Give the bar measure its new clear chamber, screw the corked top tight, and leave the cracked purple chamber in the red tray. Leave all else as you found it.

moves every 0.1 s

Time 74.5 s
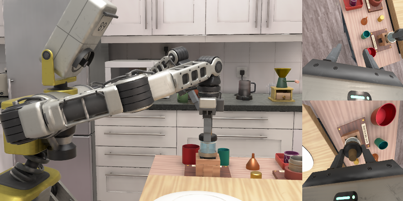C509 R544573516500600500532500595052e491532469 L551559574543585471444500417066e490545643

R500500500500557500500
R500500499500557500500
R500500499499557500500
R500500499499558500500
R500500499499558500500
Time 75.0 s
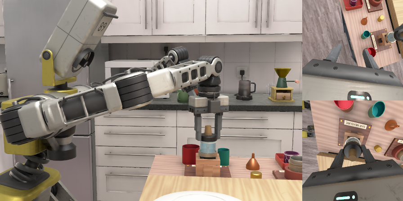C509 R544573516500600500598500520052e491530469 L551559574543585471444500417066e490545643

R500500499499557500500
R500500499499557500500
R500500499499557500500
R500500499499557500500
R500500499499558500500
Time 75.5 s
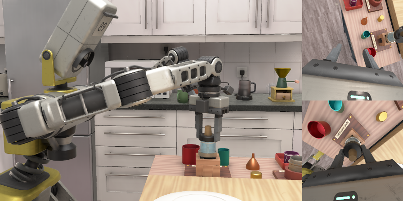C509 R544573516500600501567501426052e490528469 L551559574543585471444500417066e490545643

R499500500499558500500
R499500500499557500500
R500500500499557500500
R500500499500557500500
R500500500500557500500
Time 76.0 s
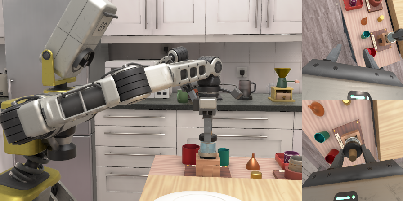C509 R544573516500600501469501405052e490527469 L551559574543585471444500417066e490545643

R500500500500557500500e497492502
R500500500499558500500
R500500500500558500500
R500500500500557500500
R500500500500557500500
